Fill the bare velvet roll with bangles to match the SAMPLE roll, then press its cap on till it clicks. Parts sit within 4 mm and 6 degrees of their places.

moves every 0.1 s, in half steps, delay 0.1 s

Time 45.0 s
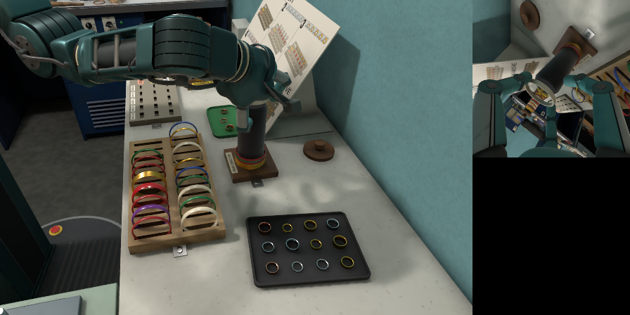C540 R506588383512581557407529478064t500455652i528516651m462522652e426557378

R500538503
R498542501
R500552500
R500560500
R500562500499502498500
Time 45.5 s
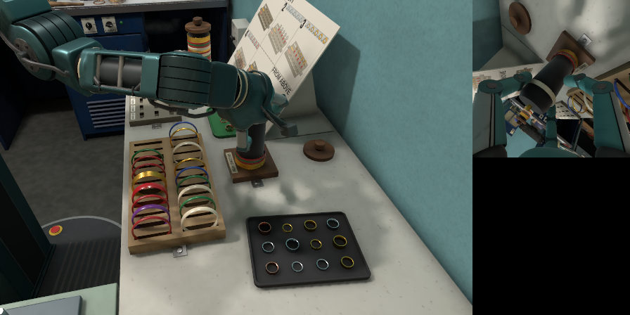C540 R506601384512581557407529478064t500455652i528516651m462522652e425558379

R500560500
R500558500493500500500
R500552500487500502500t500506499m507496499
R500538500488500504500t500502500m502499500
R500524500491500501500t500499500i501500500m499500500
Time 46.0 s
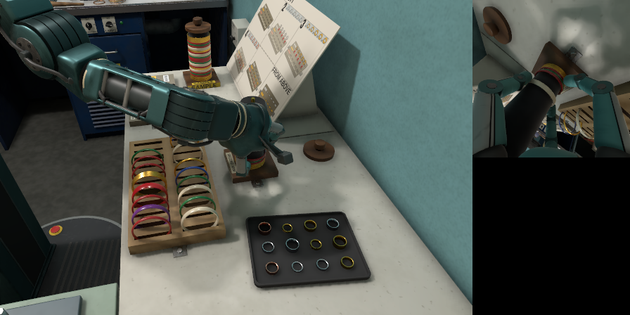C540 R506616383511585552407527477065t500455653i528516651m461522653e426558380

Rt500498500i502501500m499501500
hold
R500500500t500499500
hold
Ri501501500
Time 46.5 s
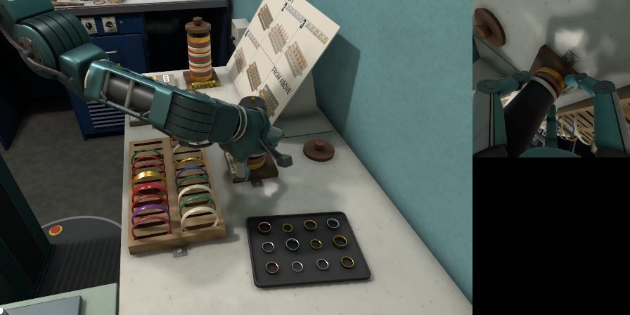C540 R506617383511586550407526476069t500453653i530517651m460523653e426558380

Rt500501500i507504501m501499500
R499494498t500499500i511506501m499501500
R498470494i510506501m498501500
R498442487497500502500
R497410482484496502500
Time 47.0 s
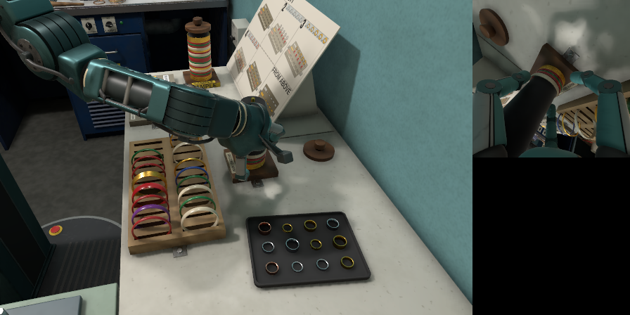C540 R505611382511586549406526476078t500452653i540523652m459524653e425559380

R496388483471490501500
R494378492459486505500
R488380504450484506500
R469398525447484506500
R446430546446482507500
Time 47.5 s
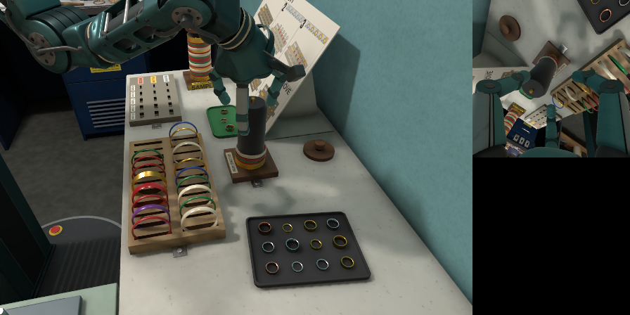C540 R502581380505599514410511458079t500452653i541524652m459524653e429558386

R432482556446482507500
R425530556446482507500
R426564551446484507500
R431578542446484507500
R440586533446482507500
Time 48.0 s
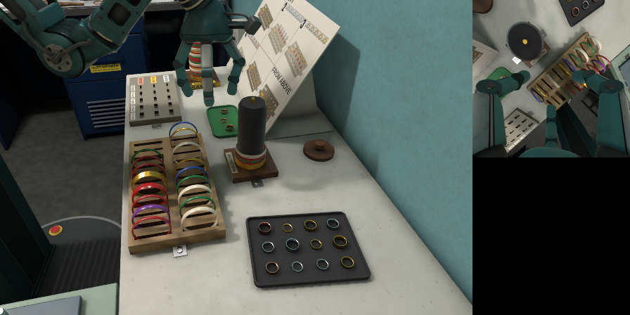C540 R483589392503594465417482447079t500452653i541524652m459524653e415573407

R446588528446482507500
R456584521446484504500
R468576518448484503500
R480562514453484504500
R490550510463488504500
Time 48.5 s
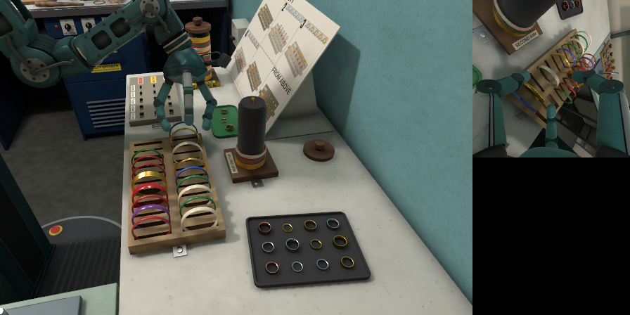C540 R472609397508566426427453451079t500452653i541524652m458524653e394582416

R495536506477492502500
R495522503488494501500
R497510502496498501500
hold
R500500500500500500500
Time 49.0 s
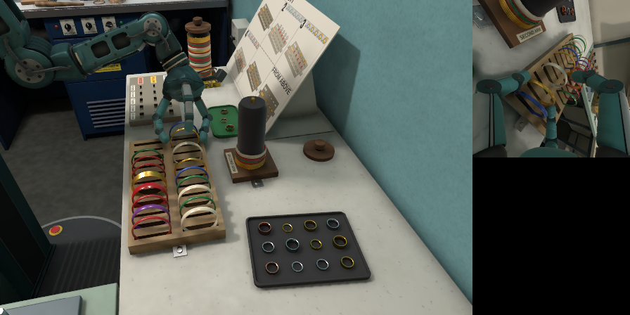C540 R471614398510557418429446454079t500452653i541524652m458524653e391583417

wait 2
R499500498t500499500
R498500497t500503500i497498501m503498500
Rt500509500i492496501m508495500
Rt500502500i498499500m502499500
Rt500504499i495497499m506497499
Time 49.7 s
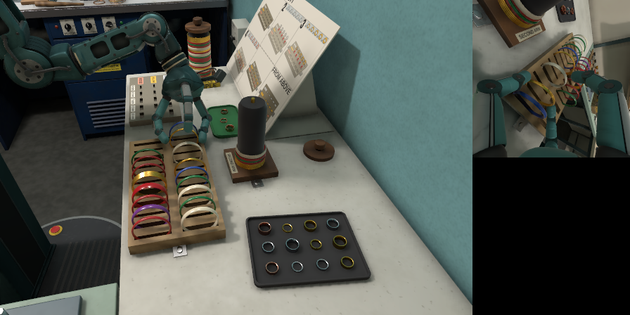C540 R471614397510557418429446454072t500455653i537521653m461523653e391583416

R502494499t500505499i494497498m509495498
R500476500t500506499
R500456500504502499500t500509499i494496499m510494498
R502444496519506499500
R505438489533510498500
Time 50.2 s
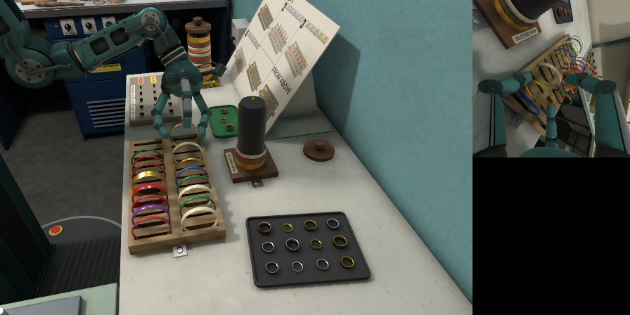C540 R471608397510559420429448453066t500455653i530517651m462522652e393582416

R508438484542514497500
R512440482548514498500
R516442481550514498500
R522446479550516498500
R530452476549516497500
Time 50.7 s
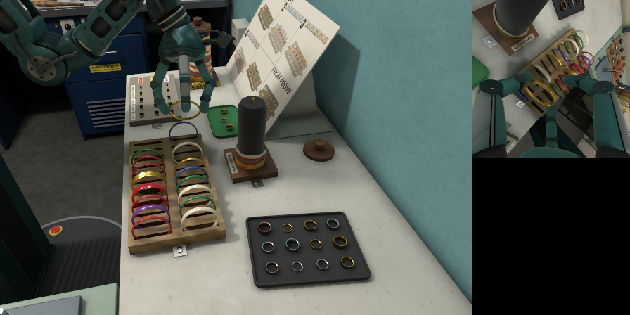C540 R474592394504587451422472444065t500456653i529517651m462522652e408577410

R535460477549516497500
R541466475550514498500
R547474476550514498500
R551482476551514496500
R554492476551514496500
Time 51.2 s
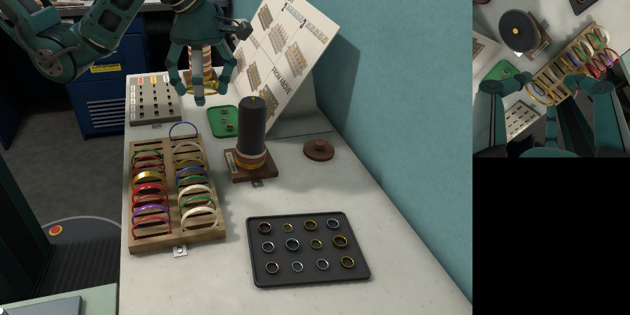C540 R485583389502600496414499449065t500456653i529517651m462522652e421567394

R555500478551516496500
R557506479551516496500
R557514479551516496500
R553520482548514495500
R540522487541512495500
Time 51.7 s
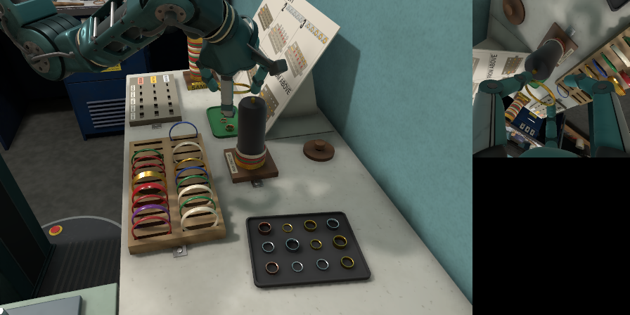C540 R500584384507591542408522468065t500456653i529517651m462522652e425559381

R526520491529510496500
R513514498515506497500
hold
hold
hold
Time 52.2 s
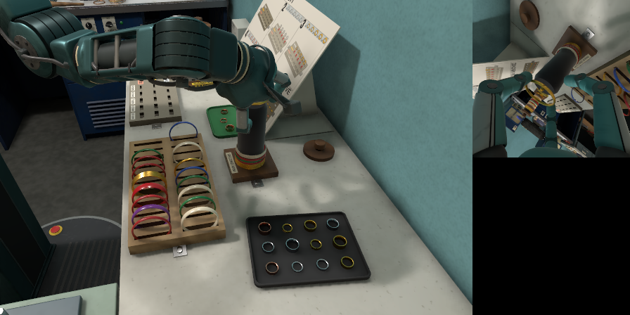C540 R505587383511581558407529478065t500456653i529517651m462522652e426557378

hold
R500502500
R500514500496502498500
R501526502490504497500
R500534503
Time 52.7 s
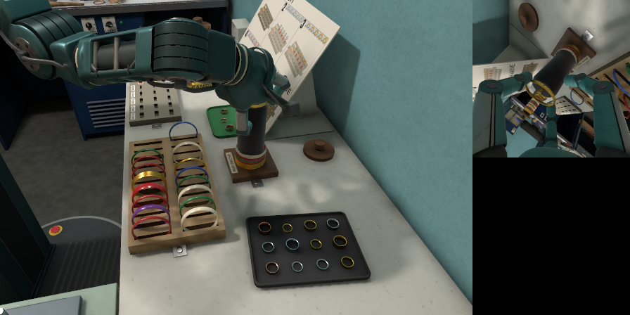C540 R506590383513583554407529478065t500456653i529517651m462522652e425559380

R500538503
R500548500
R500558500
R500562500
R500560500
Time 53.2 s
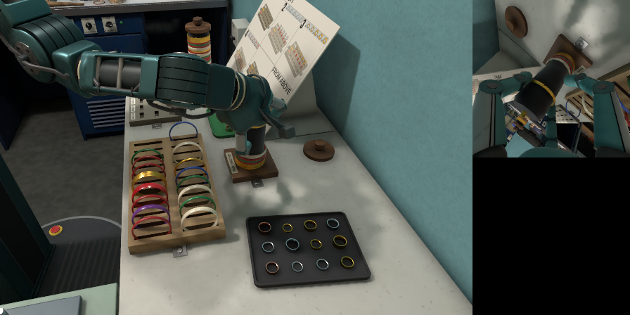C540 R506604383513583554407529478065t500456653i529517651m462522652e424560380

R500558500497500500500
R500554500496500501500t500506499m507496499
R500540500496500501500t500502500m503499500
R500526500496500501500t500499500m499500500
R500512500i501501500
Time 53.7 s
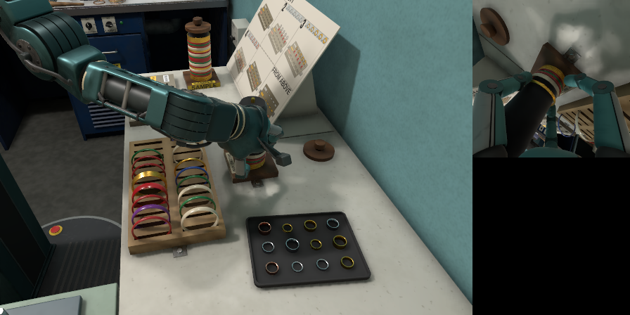C540 R505617383513585551407528477066t500455653i529517651m461523653e425559380

Rt500498500i502501500m499501500
hold
hold
hold
hold
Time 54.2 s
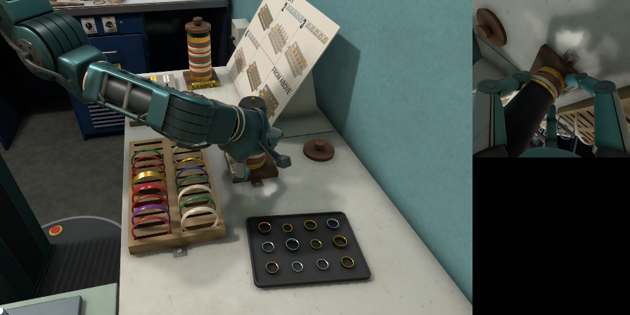C540 R506617383513585551407528477069t500453653i530518651m460523653e425559380

R498474494t500498500i503502500m498501500
R498442487497500500500t500497500i509505501m497502500
R496412481484498499500t500498500i510506501m498501500
R493392480472496498500t500500499
R491378487463494497500t500501500i505503501m501500500
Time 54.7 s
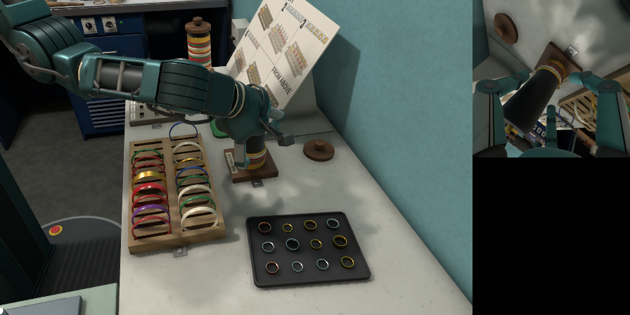C540 R505600379513590541407526473079t500451653i539523652m458525653e423561382

R484380494457492499500
R460400502454492498500
R432428504454494498500
R410474501454494498500
R398512494454492498500
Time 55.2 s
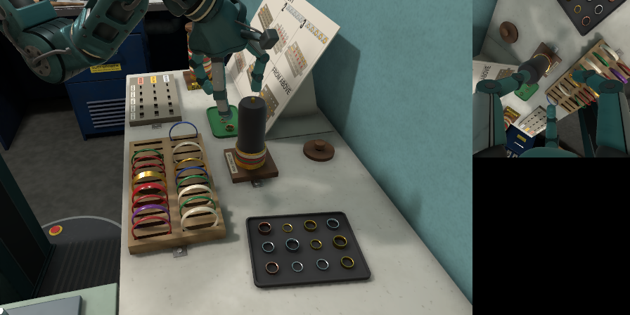C540 R491578378516599502410515459080t500452653i542524653m458524653e420567389

R394534489456492500500
R399542489456492500500
R405552487454492498500
R408560485454492498500
R417570488453494499500
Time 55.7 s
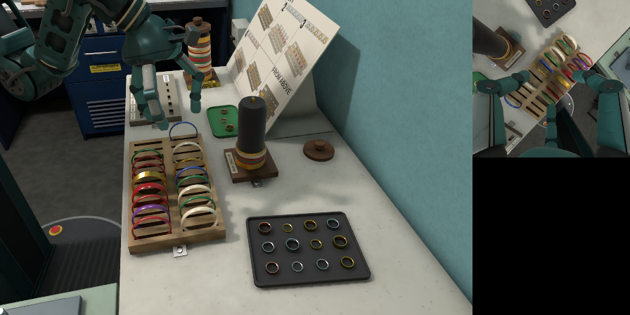C540 R464590373520591463413499450080t500452653i542524653m458524653e392582402

R430578491453494499500
R452582498454494498500
R473578504456494497500
R490566510459492497500
R500552510462492498500
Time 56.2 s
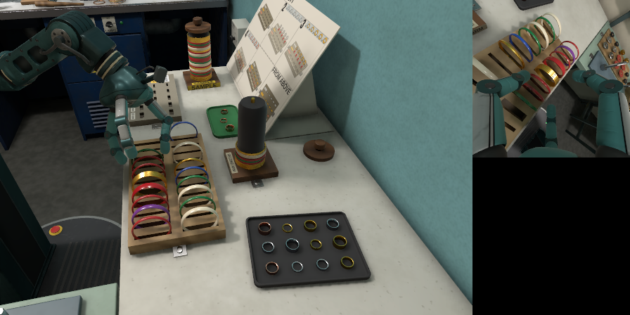C540 R453609372525568431416479450080t500452653i542524653m458524653e361585411

R503536508473496497500
R502524506484498499500
R502512503494498499500
R501504502
hold
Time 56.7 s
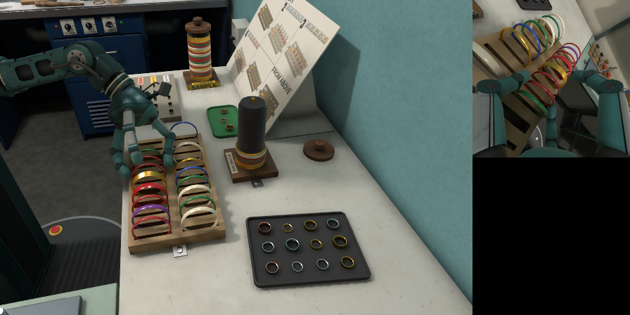C540 R454614373528557422417473451080t500452653i542524653m458524653e358585410

R500500500500500500500
hold
Rt500503500i497499500m503499500
Rt500509500i493496500m507496500
Rt500502500i498499500m502499500
Rt500504499i495497499m506497499
R500496500t500506498i493496498m510495498
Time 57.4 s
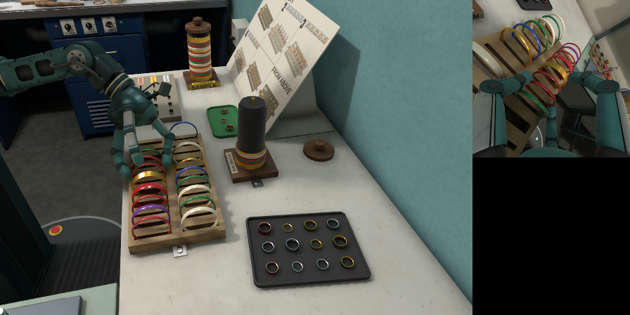C540 R454614373528557422417473451074t500454653i538522653m460523653e358585410

R500478500
R500456500503500500500t500508499i493496499m510494498
R504436495517502503500t500508499
R510422493534506503500
R525416494547508504500m510494498
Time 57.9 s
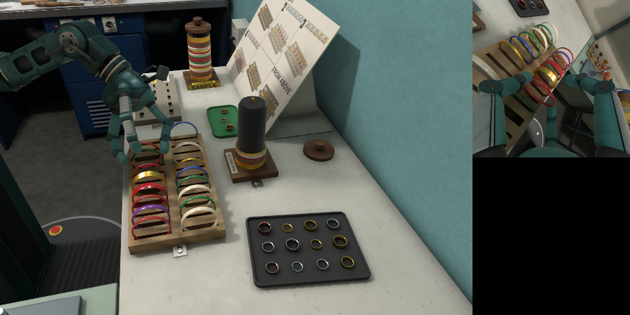C540 R455602372526566430416479449065t500456652i529517651m461523652e365585410

R539418497555508505500
R559430500556508507500
R574444504556508507500
R582460508559508507500
R586470510561508506500
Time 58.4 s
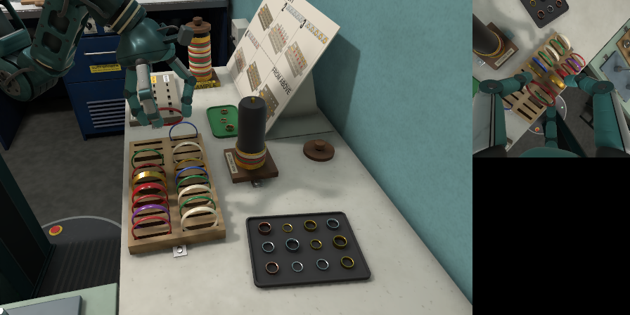C540 R471586374518594471413501450065t500456652i529517651m461523652e402579398

R588478513558508505500
R589486515557510504500
R590496517558510503500
R590506517558508503500
R580514516558508503500
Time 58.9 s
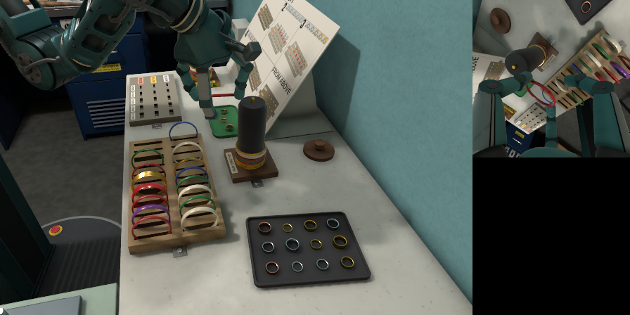C540 R495583380512597523409520463065t500456652i529517651m461523652e421565385

R565520515557508504500
R544524510546508502500
R529522506534508500500
R514514502519506499500
hold
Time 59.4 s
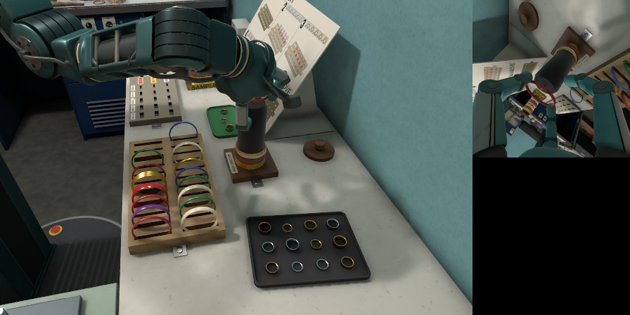C540 R506587383512582557407528478065t500456652i529517651m461523652e426557378

hold
hold
hold
hold
R501502502
hold
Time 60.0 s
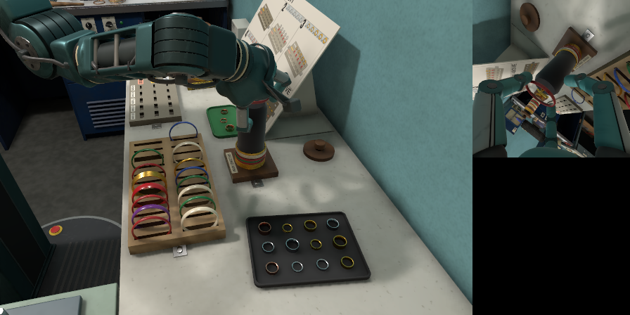C540 R506587383512582556407529478065t500456652i529517651m461523652e426557379

hold
hold
R500516500503500500500
R500532500504500499500
R500538500504500499500
R500540500
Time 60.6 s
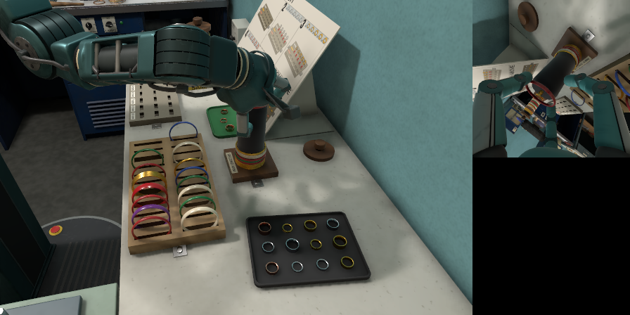C540 R506592384512581558407530479065t500456652i529517651m461523652e425558379

R500546500
R498552501
R500554503
R500556500
R500556500497500500500
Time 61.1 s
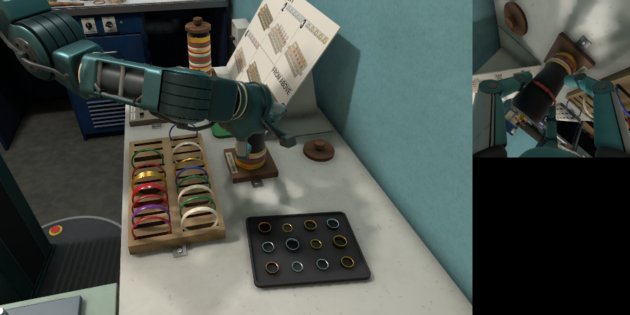C540 R506605384512580559407530479065t500456652i529517651m461523652e425558378

R500552500494500499500t500506499m508496499
R500538500493500500500t500502500m503499500
R500524500t500499500m499500500
R500512500t500499500i501501500m499501500
Rt500498500i502501500
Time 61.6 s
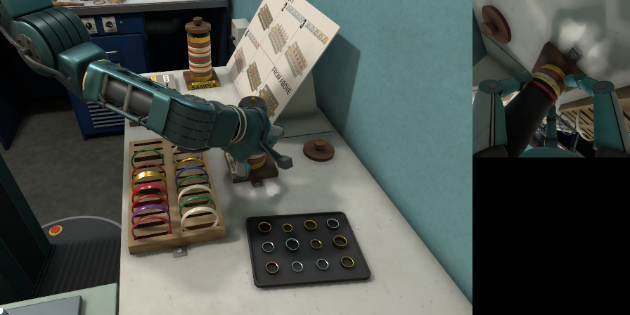C540 R506616384512582556407529478067t500455653i529517651m460523653e427556378

Rt500499500
hold
hold
hold
hold
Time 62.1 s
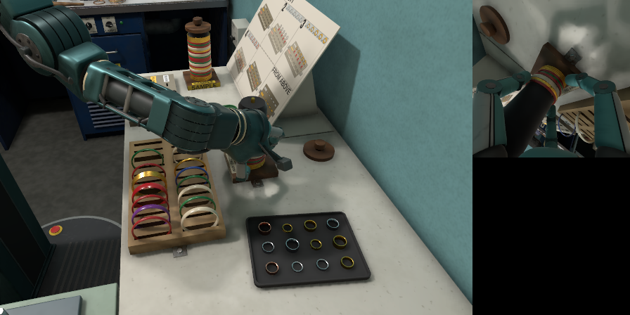C540 R506616384512582556407529478070t500453653i530518651m459524653e427556378

R500498500
hold
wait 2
R500474493t500497500i503502500m497502500
R498448487
R496434483t500498500i507504501m498501500
